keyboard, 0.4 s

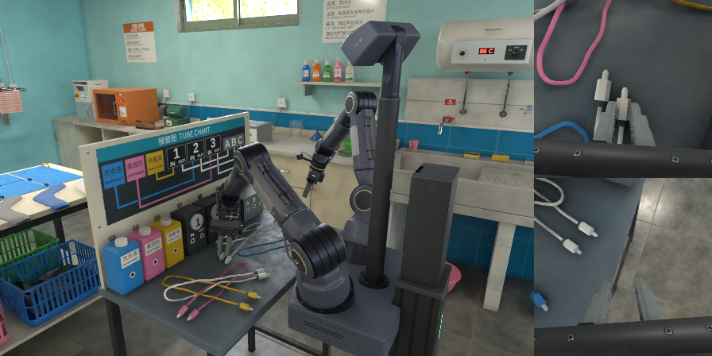R 166 574 1564, -35 94 6, 18 0 98, 30. L -164 675 1212, -10 89 -44, -97 0 23, 17. Base. Camera 691, 0 31 95, 100 1 0

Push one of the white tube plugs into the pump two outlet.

L> d4 r42 s2 x17
